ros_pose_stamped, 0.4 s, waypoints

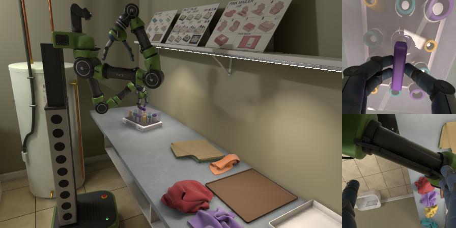R 233 -343 1480, 0 0 -100, 100 0 0, 126, tips 0 -75 146, 12 74 147, -12 74 147. L 511 263 1010, -3 -1 -100, 89 45 -3, 12, tips 0 14 145, 12 -15 146, -12 -15 146. Base. Camera 67 -1573 1590, 34 88 -32, 94 -35 5
right_pose: {position: {x: 0.2330, y: -0.3427, z: 1.4799}, orientation: {x: -0.707, y: -0.707, z: 0.001, w: 0.001}}
right_gripper: {position: 0.1261}
right_thumb: {thumb_x: 0.0000, thumb_y: -0.0749, thumb_z: 0.1456}
right_index: {index_x: 0.0115, index_y: 0.0736, index_z: 0.1467}
right_middle: {middle_x: -0.0115, middle_y: 0.0736, middle_z: 0.1467}
left_pose: {position: {x: 0.5113, y: 0.2630, z: 1.0099}, orientation: {x: -0.525, y: -0.851, z: 0.014, w: 0.009}}
left_gripper: {position: 0.0118}
left_thumb: {thumb_x: 0.0000, thumb_y: 0.0141, thumb_z: 0.1445}
left_index: {index_x: 0.0115, index_y: -0.0147, index_z: 0.1461}
left_middle: {middle_x: -0.0115, middle_y: -0.0148, middle_z: 0.1461}
base: {forward: 0.0000, left: 0.0000, turn_left: 0.000}

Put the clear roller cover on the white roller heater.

right_pose: {position: {x: 0.2330, y: -0.3435, z: 1.4796}, orientation: {x: -0.707, y: -0.707, z: 0.001, w: 0.001}}
left_pose: {position: {x: 0.5109, y: 0.2628, z: 1.0000}, orientation: {x: -0.529, y: -0.849, z: 0.018, w: 0.011}}
left_gripper: {position: 0.0004}
left_thumb: {thumb_x: 0.0000, thumb_y: -0.0023, thumb_z: 0.1376}
left_index: {index_x: 0.0115, index_y: 0.0012, index_z: 0.1391}
left_middle: {middle_x: -0.0115, middle_y: 0.0013, middle_z: 0.1390}
base: {forward: 0.0000, left: -0.0006, turn_left: 0.000}
